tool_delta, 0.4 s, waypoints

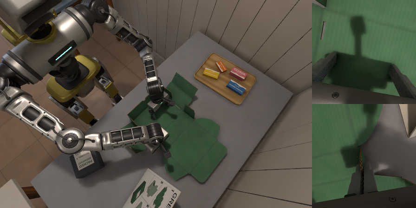R 11 866 134, 10 99 -9, -69 0 -73, 3. L 28 910 332, 19 96 -18, -69 0 -72, 105. Base. Camera 926, 0 92 38, 100 0 0

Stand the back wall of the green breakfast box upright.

R467498484499522499501 L497499513500500499501 B500500500
